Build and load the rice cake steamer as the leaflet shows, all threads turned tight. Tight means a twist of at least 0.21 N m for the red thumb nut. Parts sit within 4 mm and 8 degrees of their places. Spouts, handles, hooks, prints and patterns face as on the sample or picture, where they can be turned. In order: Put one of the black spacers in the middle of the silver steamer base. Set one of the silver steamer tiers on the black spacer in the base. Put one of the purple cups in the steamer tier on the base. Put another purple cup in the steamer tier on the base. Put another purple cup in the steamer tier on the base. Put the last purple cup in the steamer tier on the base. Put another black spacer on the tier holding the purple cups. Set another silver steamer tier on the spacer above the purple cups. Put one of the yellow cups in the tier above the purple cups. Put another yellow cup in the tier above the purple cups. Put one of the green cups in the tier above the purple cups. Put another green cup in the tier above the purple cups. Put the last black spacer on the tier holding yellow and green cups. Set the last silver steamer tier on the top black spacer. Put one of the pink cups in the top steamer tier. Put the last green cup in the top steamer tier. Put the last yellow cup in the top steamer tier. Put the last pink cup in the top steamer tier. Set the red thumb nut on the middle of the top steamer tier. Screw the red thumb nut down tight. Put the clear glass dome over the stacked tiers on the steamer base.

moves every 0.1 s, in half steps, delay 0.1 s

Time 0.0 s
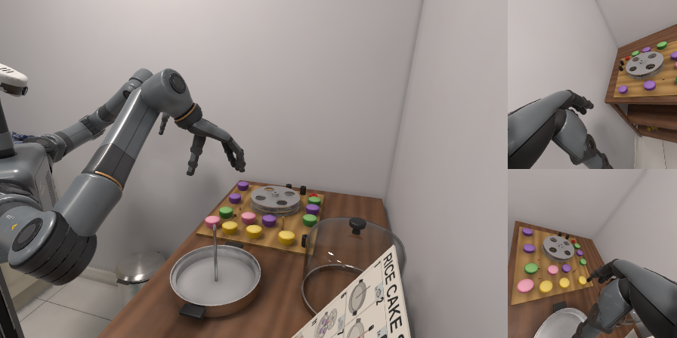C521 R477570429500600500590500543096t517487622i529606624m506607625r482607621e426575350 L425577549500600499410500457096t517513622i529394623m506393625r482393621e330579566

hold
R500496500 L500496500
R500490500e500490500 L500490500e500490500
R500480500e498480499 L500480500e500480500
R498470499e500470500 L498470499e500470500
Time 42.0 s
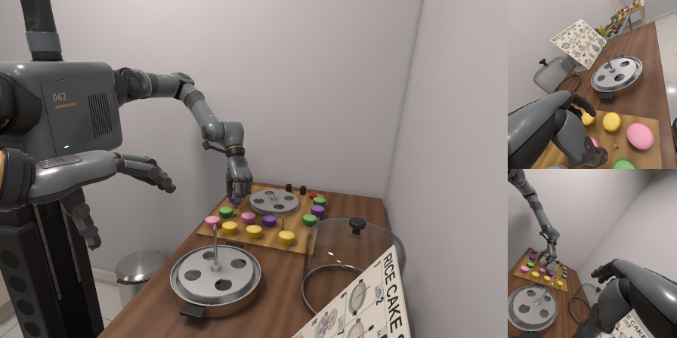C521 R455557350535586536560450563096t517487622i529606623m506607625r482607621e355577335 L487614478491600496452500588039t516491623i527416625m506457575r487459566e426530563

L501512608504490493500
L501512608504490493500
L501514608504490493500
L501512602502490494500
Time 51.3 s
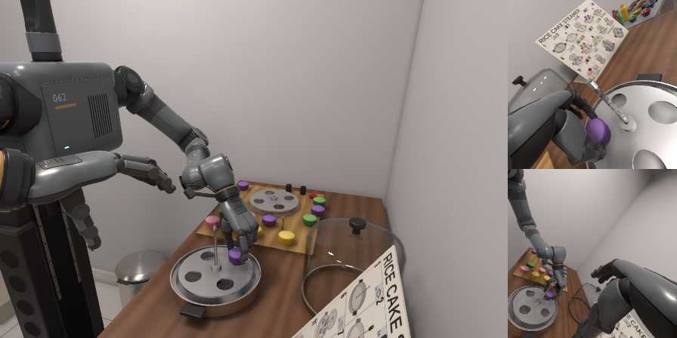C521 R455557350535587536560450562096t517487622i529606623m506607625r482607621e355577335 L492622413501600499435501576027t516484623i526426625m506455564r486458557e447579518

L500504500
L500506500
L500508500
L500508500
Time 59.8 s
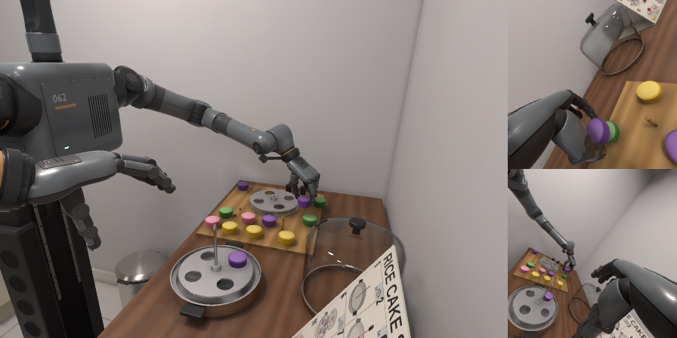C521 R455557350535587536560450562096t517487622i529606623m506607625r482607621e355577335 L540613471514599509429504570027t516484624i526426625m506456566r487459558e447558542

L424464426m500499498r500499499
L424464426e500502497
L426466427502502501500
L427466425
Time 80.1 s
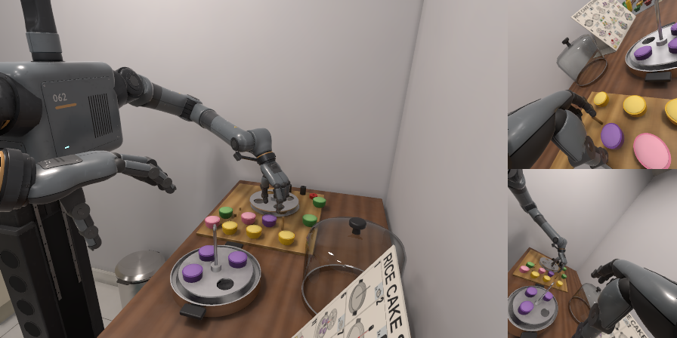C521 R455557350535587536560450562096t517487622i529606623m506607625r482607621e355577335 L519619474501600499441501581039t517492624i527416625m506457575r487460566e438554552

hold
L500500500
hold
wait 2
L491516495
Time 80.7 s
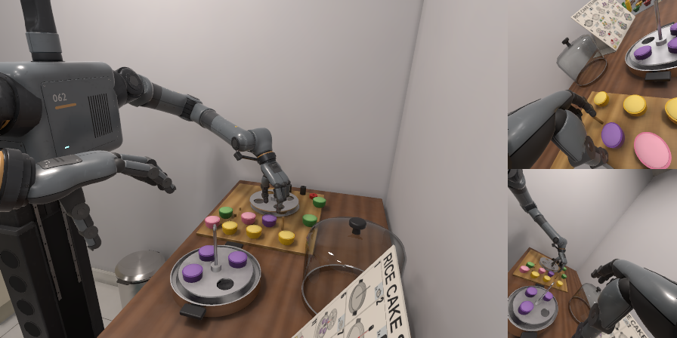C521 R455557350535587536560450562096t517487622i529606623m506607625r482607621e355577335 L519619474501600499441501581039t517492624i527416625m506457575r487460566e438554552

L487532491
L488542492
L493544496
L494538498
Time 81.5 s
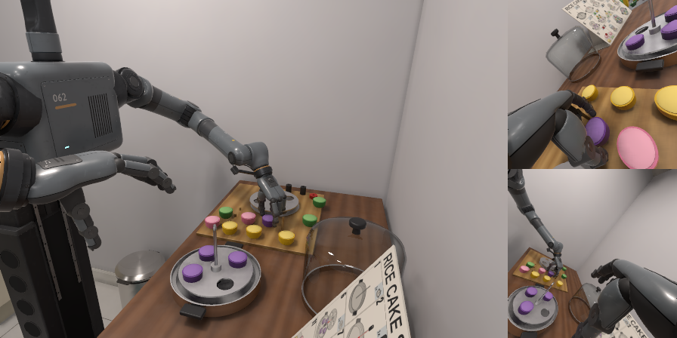C521 R455557350535587536560450562096t517487622i529606623m506607625r482607621e355577335 L516631472500600499441501581039t517492624i527416625m506457575r487460566e436560550

hold
hold
Lt500496500i499505500
hold
Li499505500
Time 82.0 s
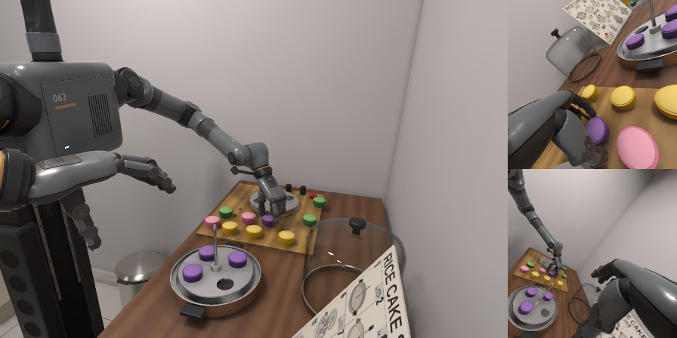C521 R455557350535587536560450562096t517487622i529606623m506607625r482607621e355577335 L516631472501600499441501581035t517489624i527420625m506457575r487460566e437560550

Lt500497500i499505500
Li499505500
Lt500497500i500505500
Lt500496500i500505500
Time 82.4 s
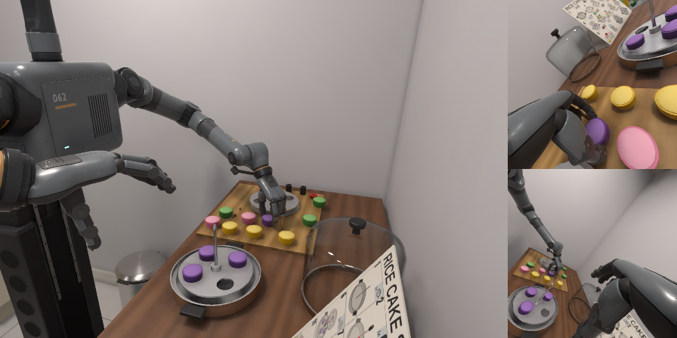C521 R455557350535587536560450562096t517487622i529606623m506607625r482607621e355577335 L516631472501600499441501581030t517487624i526425625m506457575r487460566e437560550

Lt500499500i500502500
Lt501495500i500505499m500500499r500500499
Lt501491499i499509498m500500497r500500497
L500488500t501489499i499510498
L498466499t501488498i499511498m500500497r500500497
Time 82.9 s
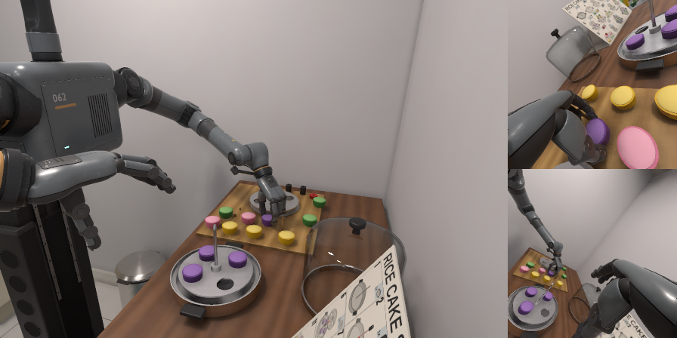C521 R455557350535587536560450562096t517487622i529606623m506607625r482607621e355577335 L516631472501600499441501581028t517486624i526427625m506456574r487460565e437560550

L495452485500504500500m500500497r500500497
L486454464500508500500m500500497r500500497
L479460439500514500500t502489499m500500497r500500497
L472470417500518500500
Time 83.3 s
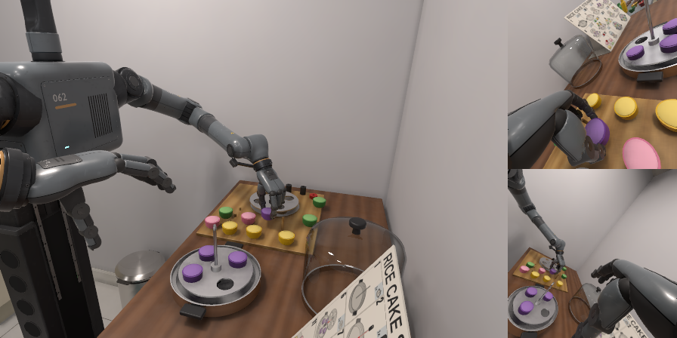C521 R455557350535587536560450563096t517487622i529606623m506607625r482607621e355577335 L514621467501600499444501583027t516485623i526427625m506456569r487460561e439558549

L469476408500520500500m500500497r500499498
L466478406499520502500
L464476405500520500500m500500497r500499498
L464478405500520500500
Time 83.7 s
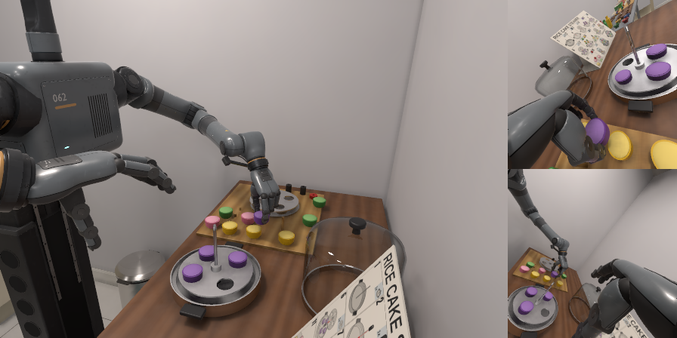C521 R455557350535587536560450562096t517487622i529606623m506607625r482607621e355577335 L507616447500600499457501590027t516485623i526427625m506456566r487459558e445562541

L466478406500522500500
L467476407500522500500m500499499r500499499
L466476406499520502500e539504441
L466476406499520502500
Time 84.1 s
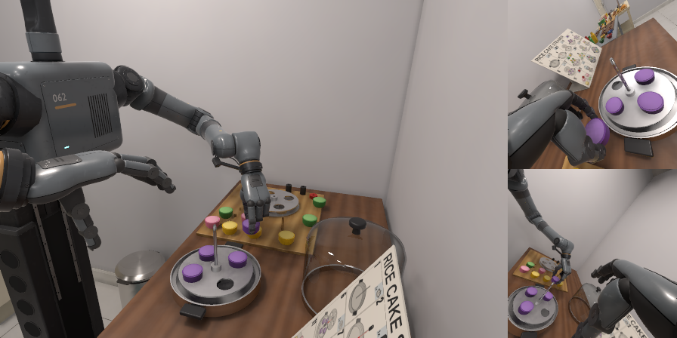C521 R455557350535587536560450562096t517487622i529606623m506607625r482607621e355577335 L499611426500600500473501596027t516485623i526427625m506456564r487458557e454564529

L466476406500520500500
L466476406500520500500
L467480407499520502500
L469488414497518500500
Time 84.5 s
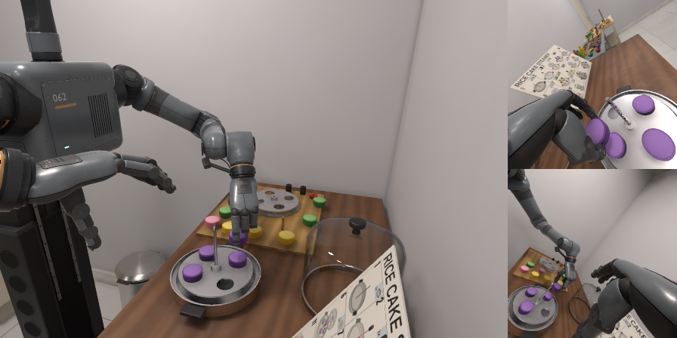C521 R455557350535587536560450563096t517487622i529606623m506607625r482607621e355577335 L492606408500600500486500599028t516485623i526427625m506455564r486458556e459565517

L474510432498514499500
L483540459500510500500
L492556479
L497556495
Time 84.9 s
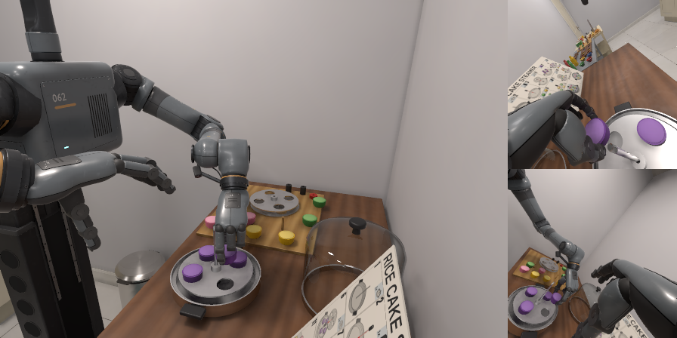C521 R455557350535587536560450562096t517487622i529606623m506607625r482607621e355577335 L486611392499600500498500600028t516485623i526427625m506455564r486458556e461567502

L502542501498500499500
L499524502
L500512500
L500508500
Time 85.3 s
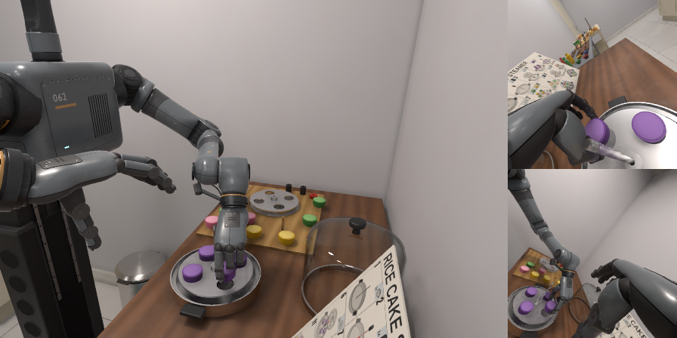C521 R455557350535587536560450562096t517487622i529606623m506607625r482607621e355577335 L486618392500600499498501600028t516485623i526427625m506455564r486458556e460569502

L500508500
L500506500
hold
L499502502
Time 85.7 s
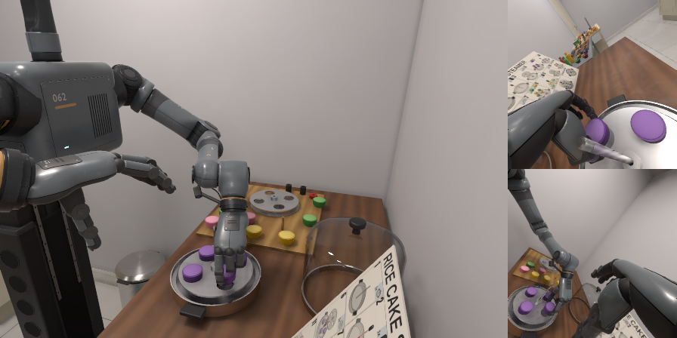C521 R455557350535587536560450562096t517487622i529606623m506607625r482607621e355577335 L486620392500600499498501600028t516485623i526427625m506455564r486458556e459570502

hold
hold
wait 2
L500508503
L499516504
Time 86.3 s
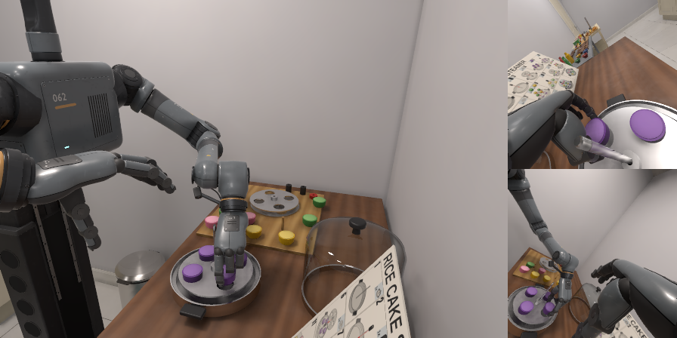C521 R455557350535587536560450562096t517487622i529606623m506607625r482607621e355577335 L486620392500600499498501600028t516485623i526427625m506455564r486458556e459570502

L497518503
L499516502
L500512500
L500508500
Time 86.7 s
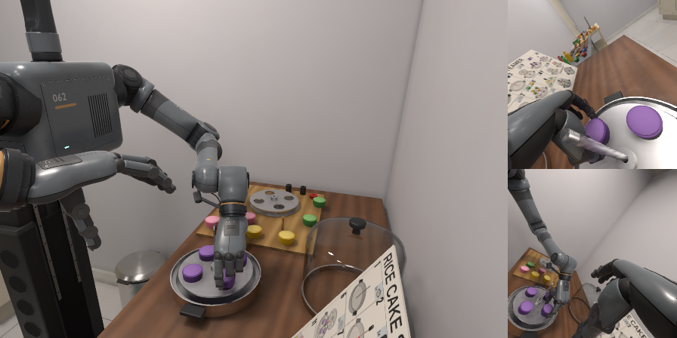C521 R455557350535587536560450562096t517487622i529606623m506607625r482607621e355577335 L486624393500600499498501600028t516485623i526427625m506455564r486458556e458571502

L500504500
hold
hold
Lt502492499i499509498
Lt501497500i500503500
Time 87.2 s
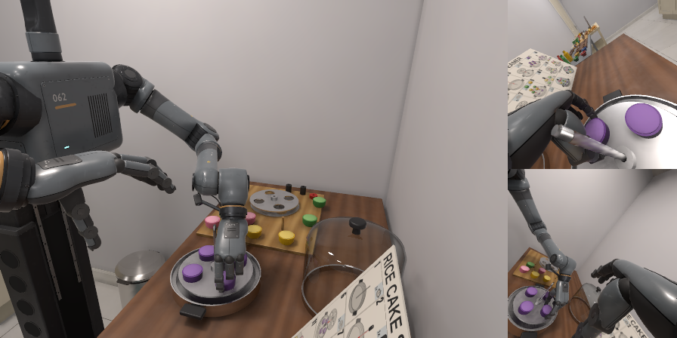C521 R455557350535587536560450562096t517487622i529606623m506607625r482607621e355577335 L486625393500600499498501600028t516485623i526427625m506455564r486458556e458572502

Lt500501500i500499500
Lt500501500i500499500
Lt500502500i500498500
Lt500502500i500498500
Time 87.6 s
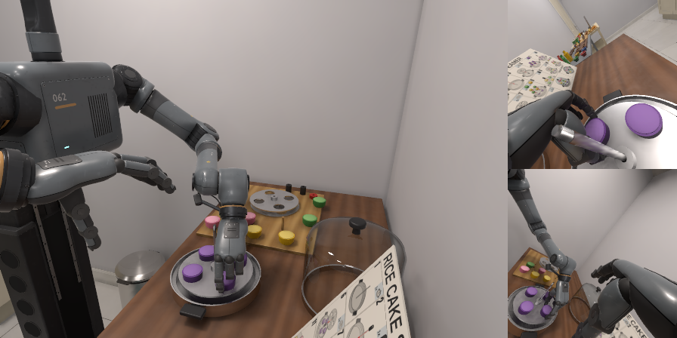C521 R455557350535587536560450562096t517487622i529606623m506607625r482607621e355577335 L486625392500600499498501600030t516487623i526425625m506455564r486458556e458572502

Lt500505500i501493500m500500502r500501502
Lt500505500i501492500m500501506r500501505
Lt500503500m500500506r500502506
Lm500500506r500501506
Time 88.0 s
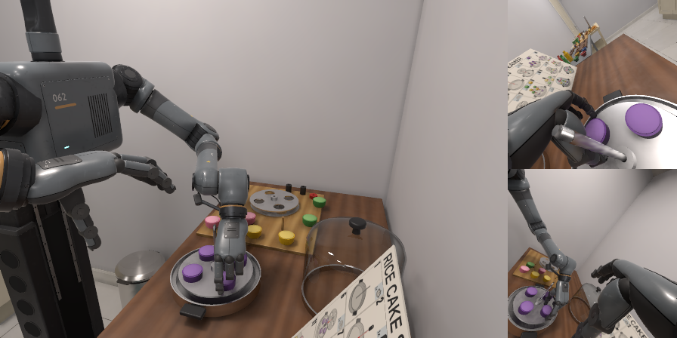C521 R455557350535587536560450562096t517487622i529606623m506607625r482607621e355577335 L486625392500600499498501600038t516492623i527418625m506456568r487459560e458572502

Lm500500505r500500505
Lm500500504
Lt501499500r500500502
hold
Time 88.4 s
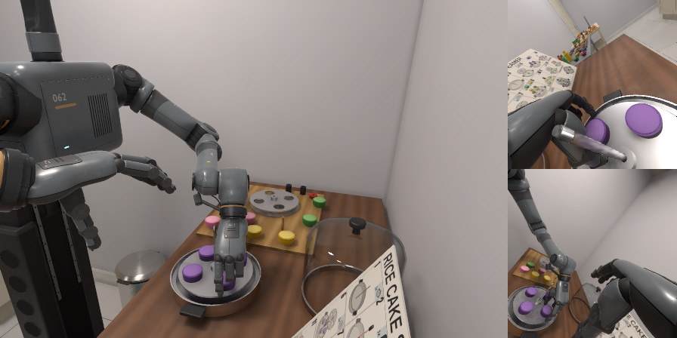C521 R455557350535587536560450562096t517487622i529606623m506607625r482607621e355577335 L486625392500600499498501600040t516492623i527416625m506456574r487459566e458572502

L499496502m500500501
L500476503
L505452510500496500500
L515434529500486503500
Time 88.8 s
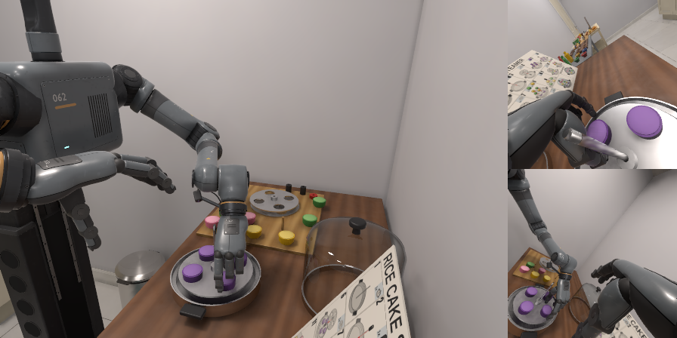C521 R455557350535586536560450562096t517487622i529606623m506607625r482607621e355577335 L486620393500600499497501600039t517492623i527416625m506456575r487460566e459570504

L522430551500476503500
L528450568500468503500
L533478577500464506500
L534496583500464506500e479496564
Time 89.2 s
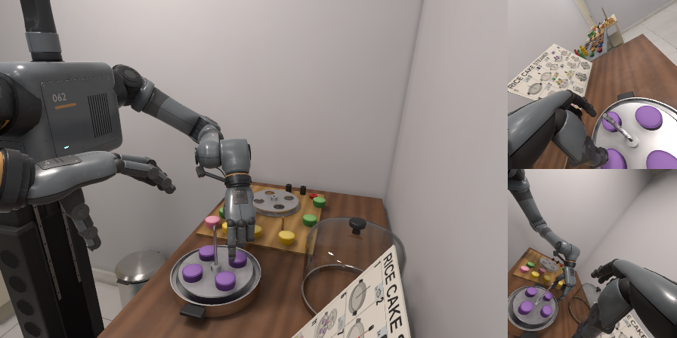C521 R455557350535586536560450562096t517487622i529606623m506607625r482607621e355577335 L492609407497600499474501597039t517491623i527416625m506456575r487460566e457568516

L534504580499464504500e474496563
L534506580499462504500
L534508583502462504500
L534506583500462503500
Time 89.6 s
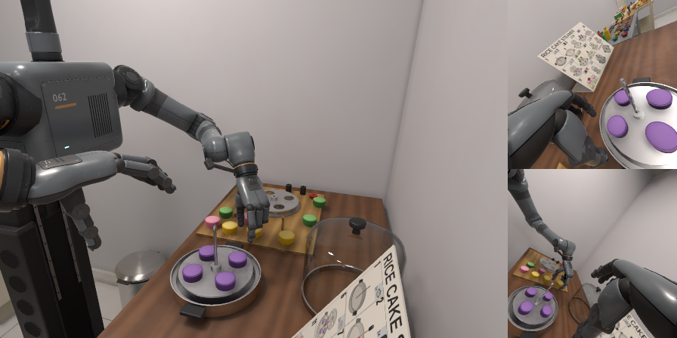C521 R455557350535586536560450562096t517487622i529606623m506607625r482607621e355577335 L500610425494600497448500585039t517491623i527416625m506456575r487460566e451567529

L535506581499462504500
L535508581499464504500
L534506580497464503500
L532506582497462503500
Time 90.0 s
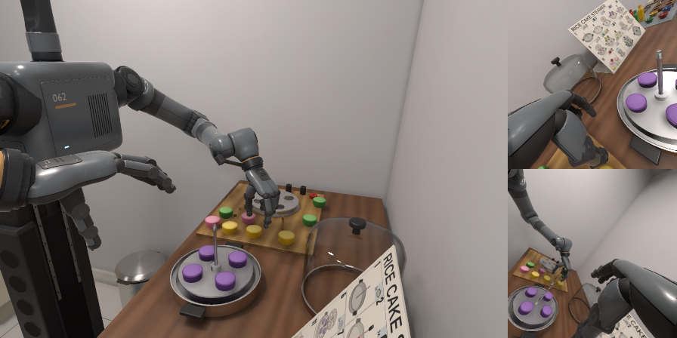C521 R455557350535586536560450562096t517487622i529606623m506607625r482607621e355577335 L508612443493600493426499567039t517491623i527416625m506456575r487460566e444567539

L534506583497462503500
L535506581497464503500
L534508580497464503500
L532508582499462502500
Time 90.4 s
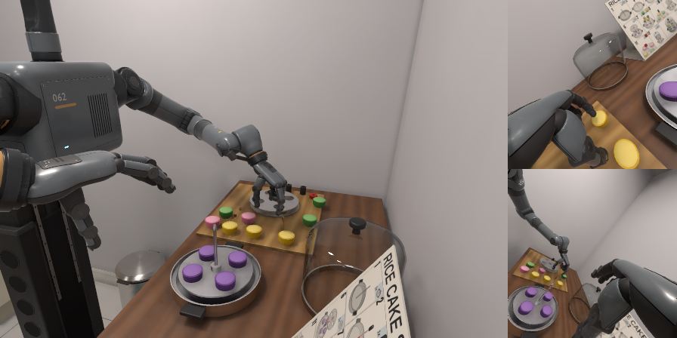C521 R455557350535586536560450562096t517487622i529606623m506607625r482607621e355577335 L515613461492599489410498543039t517491623i527416625m506456575r487460566e437566546

L532506582499462502500
L534506583496462502500
L535506581496462502500e481492518
L534506580497462500500
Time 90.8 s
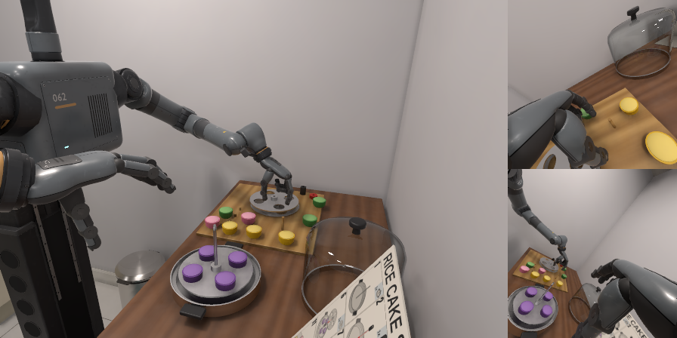C521 R455557350535586536560450562096t517487622i529606623m506607625r482607621e355577335 L522614477494599484402497519039t517491623i527416625m506456575r487460566e433565549

L532506582497462500500
L532506582497464500500
L532506582497464500500
L532506582496462499500
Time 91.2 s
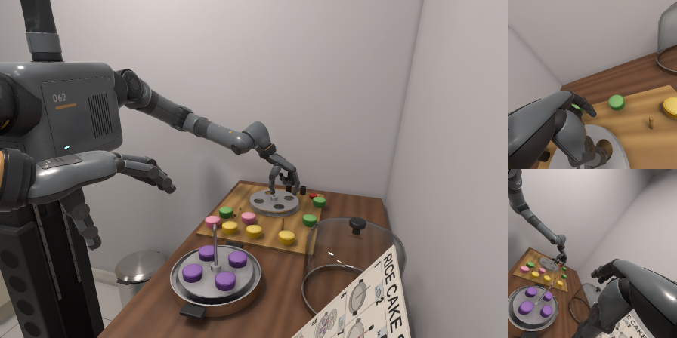C521 R455557350535586536560450562096t517487622i529606623m506607625r482607621e355577335 L531616497499598480401497487039t517491623i527416625m506456575r487460566e429565552

L532506582496462499500
L534506580496462499500
L534506580496462499500e504502495
L532506582497462497500e507500495
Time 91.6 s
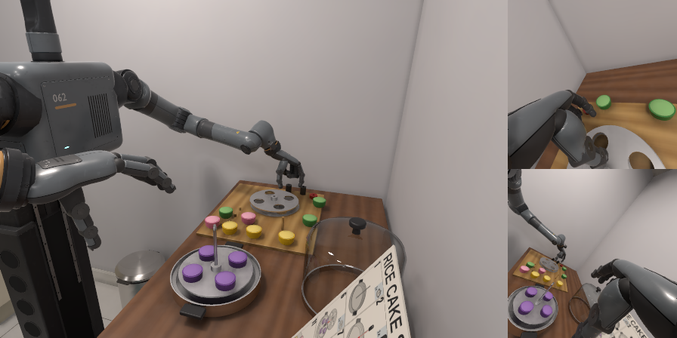C521 R455557350535587536560450562096t517487622i529606623m506607625r482607621e355577335 L537617512505597477407496462039t517491623i527416625m506456575r487460566e428566551

L532504582497462497500
L532506579497464497500
L530506575497466497500
L524504561498472499500
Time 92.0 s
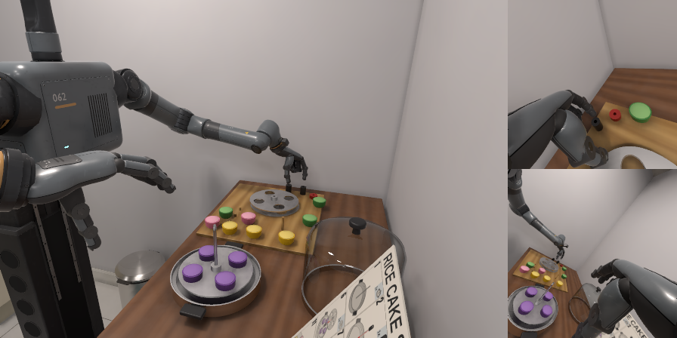C521 R455557350535587536560450562096t517487622i529606623m506607625r482607621e355577335 L546619532513596477423495436039t517491623i527416625m506456575r487460566e431567549

L516502543498480499500
L510500522500488497500
L503500508
hold
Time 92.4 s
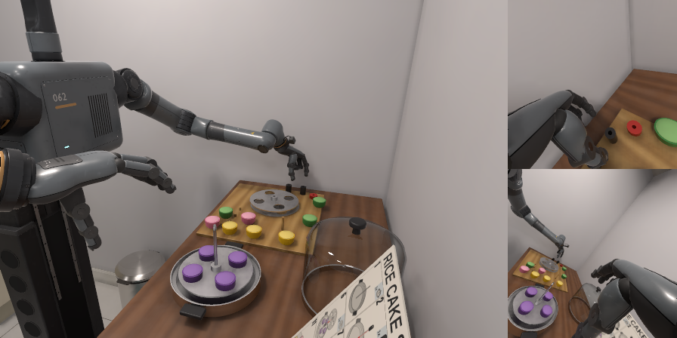C521 R455557350535587536560450562096t517487622i529606623m506607625r482607621e355577335 L549619538517596477430495429039t517491623i527416625m506456575r487460566e433568547

hold
hold
L509514492t500495500i500505500
L519528482t500489500i499511500
L520540480t500497500i500503500
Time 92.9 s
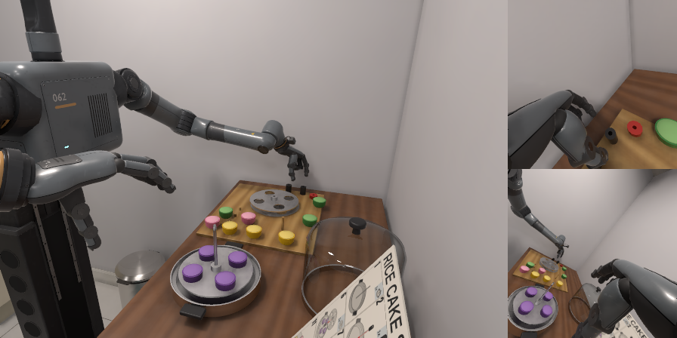C521 R455557350535587536560450562096t517487622i529606623m506607625r482607621e355577335 L550621537517596478430495429035t517489623i527419625m506456575r487460566e435569545

L516546485t500494500i499506499m500500498r500500498
L508540491t500499500i500503500m500501500r500500501
L501528498t500498500m500500501r500500501
L499512502i500501500m500500501
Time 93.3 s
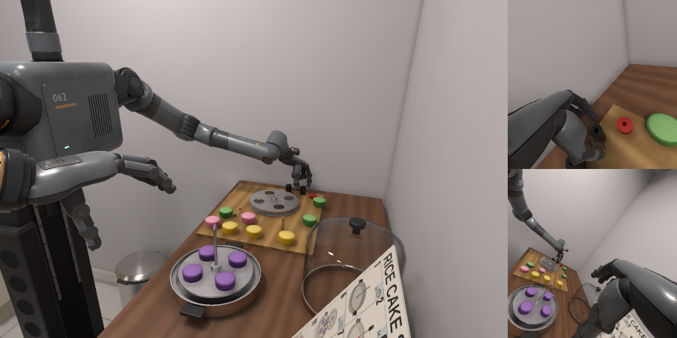C521 R455557350535587536560450562096t517487622i529606623m506607625r482607621e355577335 L553630534516596478430495429025t517483624i526426625m506456574r487460566e437572540

L500504500t500495499i500506499m500500499r500500499
L500502500t499500500i500501500m500500499r500500499
Lt500496500i500504500
Lt500500501i500497500m500500501r500500501
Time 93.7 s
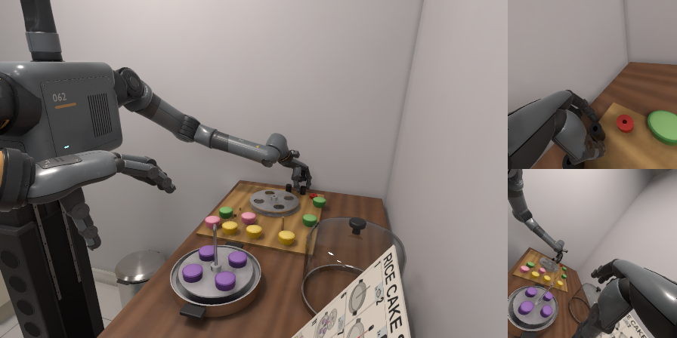C521 R455557350535587536560450562096t517487622i529606623m506607625r482607621e355577335 L553631534517596478430496429021t517480623i526430625m506456574r487460566e437572540

hold
Lt500501500
hold
Lt500496500i500502501
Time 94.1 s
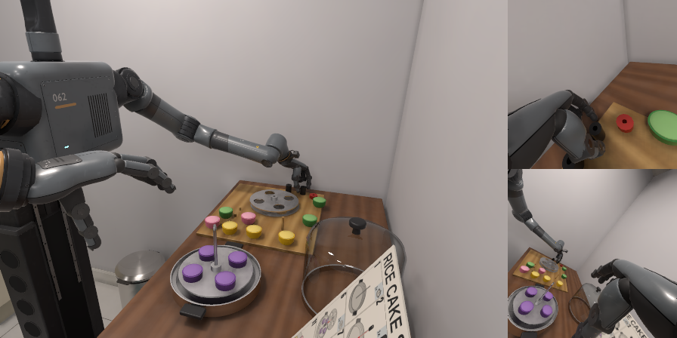C521 R455557350535587536560450562096t517487622i529606623m506607625r482607621e355577335 L552631534517596478430496429022t517480624i526427625m506456575r487460567e437573540

Lt500494500i500504500
Li500505500
Lt500495500i499506500
Lt500496500
Lt500496500i500505500
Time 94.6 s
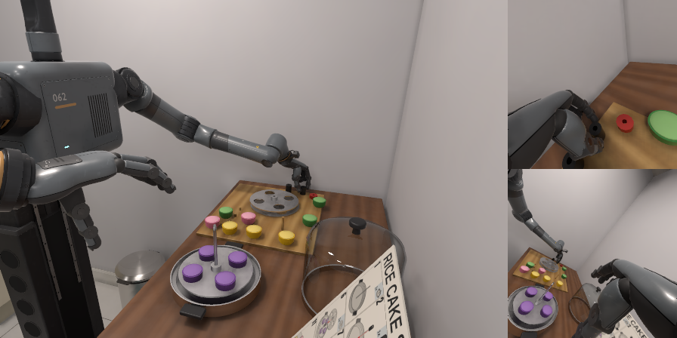C521 R455557350535587536560450562096t517487622i529606623m506607625r482607621e355577335 L552631534517596478430496429014t517474624i525432625m506456575r487460567e437572540

Lt500496500i500506500
Lt500498500i500504500
Lt501496499i500504499m500500499r500500499
Lt501492497i500507497m500500497r500500497
